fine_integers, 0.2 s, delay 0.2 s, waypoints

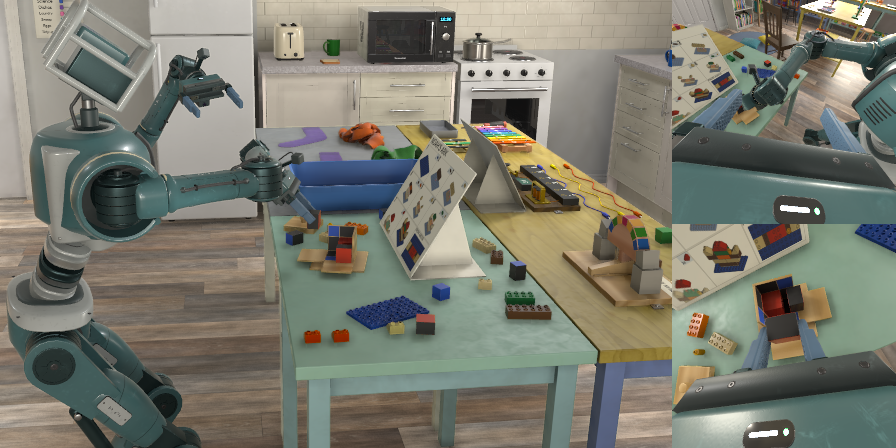R 553 46 126, 60 -32 -74, -48 -88 -1, 38. L 372 236 378, 21 -91 -36, -98 -19 -9, 110. Base. Camera -156 -1854 797, 36 88 -32, 93 -38 1
55258,4565,12559,26924,-6875,10511,3848,37192,23576,37762,16205,-14278,12022,11000,0,0,0

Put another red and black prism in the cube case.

55822,4305,11283,26928,-6864,10518,3262,37183,23576,37762,16204,-14277,12023,11000,-53,22,0
